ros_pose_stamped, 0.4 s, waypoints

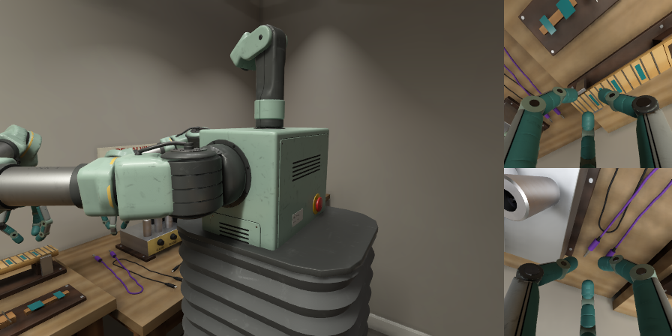R 614 38 112, 23 -5 -97, 17 98 -1, 32, tips 0 -24 146, 20 12 146, -21 12 147. L 574 283 185, 6 -1 -100, 11 99 0, 32, tips 0 24 147, 21 -12 146, -20 -12 147. Base. Camera -267 516 482, 54 -82 -17, -83 -55 1
right_pose: {position: {x: 0.6140, y: 0.0384, z: 0.1125}, orientation: {x: 0.086, y: 0.989, z: -0.014, w: 0.120}}
right_gripper: {position: 0.0320}
right_thumb: {thumb_x: 0.0000, thumb_y: -0.0240, thumb_z: 0.1463}
right_index: {index_x: 0.0204, index_y: 0.0118, index_z: 0.1464}
right_middle: {middle_x: -0.0212, middle_y: 0.0120, middle_z: 0.1468}
left_pose: {position: {x: 0.5736, y: 0.2830, z: 0.1851}, orientation: {x: 0.057, y: 0.998, z: -0.004, w: 0.028}}
left_gripper: {position: 0.0316}
left_thumb: {thumb_x: 0.0000, thumb_y: 0.0239, thumb_z: 0.1466}
left_index: {index_x: 0.0207, index_y: -0.0119, index_z: 0.1464}
left_middle: {middle_x: -0.0205, middle_y: -0.0117, middle_z: 0.1466}
base: {forward: 0.0000, left: 0.0000, turn_left: 0.000}

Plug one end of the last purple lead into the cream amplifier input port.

right_pose: {position: {x: 0.6158, y: 0.0436, z: 0.0889}, orientation: {x: 0.086, y: 0.989, z: -0.013, w: 0.122}}
right_thumb: {thumb_x: 0.0000, thumb_y: -0.0235, thumb_z: 0.1463}
right_index: {index_x: 0.0205, index_y: 0.0118, index_z: 0.1463}
right_middle: {middle_x: -0.0216, middle_y: 0.0124, middle_z: 0.1467}
left_pose: {position: {x: 0.5694, y: 0.2927, z: 0.1862}, orientation: {x: 0.057, y: 0.998, z: -0.002, w: 0.026}}
left_gripper: {position: 0.0318}
left_thumb: {thumb_x: 0.0000, thumb_y: 0.0236, thumb_z: 0.1468}
left_index: {index_x: 0.0211, index_y: -0.0121, index_z: 0.1465}
left_middle: {middle_x: -0.0206, middle_y: -0.0121, middle_z: 0.1464}
base: {forward: 0.0001, left: -0.0002, turn_left: 0.000}
